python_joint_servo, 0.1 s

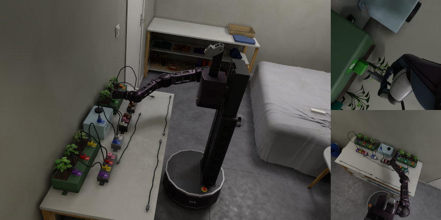R joints 77 -8 -95 48 -3 -69 17, 712 43 142, 64 -75 -20, 77 64 3, 0, tips 15 28 91, 16 42 92, 6 38 52, -8 36 47, -19 35 43. Torso joints 577. Base. Camera 281 1501 1075, 3 -82 -57, -99 -11 12
arm.servo_j([1.351, -0.141, -1.654, 0.839, -0.052, -1.197, 0.291])
arm.gripper.move(0.000)
arm.move_thumb(0.015, 0.028, 0.091)
arm.move_index(0.016, 0.042, 0.092)
arm.move_middle(0.006, 0.038, 0.052)
arm.move_ring(-0.008, 0.036, 0.047)
arm.move_little(-0.019, 0.035, 0.043)
torso.move(0.577)
base.move(0.000, 0.000, 0.000)

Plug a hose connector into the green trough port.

arm.servo_j([1.345, -0.142, -1.647, 0.829, -0.049, -1.186, 0.298])
arm.move_thumb(0.016, 0.037, 0.087)
arm.move_index(0.018, 0.033, 0.086)
arm.move_middle(0.005, 0.038, 0.052)
arm.move_little(-0.018, 0.035, 0.043)
